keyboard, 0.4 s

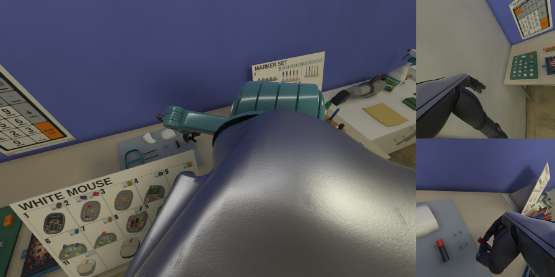R -71 584 468, -11 99 -6, 67 11 73, 1, tips 18 34 107, 19 55 108, 7 45 63. L -502 216 -375, 0 100 0, 93 0 -36, 96, tips 15 12 123, 21 -106 124, 4 -106 125. Base. Head -69 51. Camera 1455, 0 78 63, 100 0 0

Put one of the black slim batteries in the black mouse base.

R> d51 r13 s43 i2 q34 j2 x1
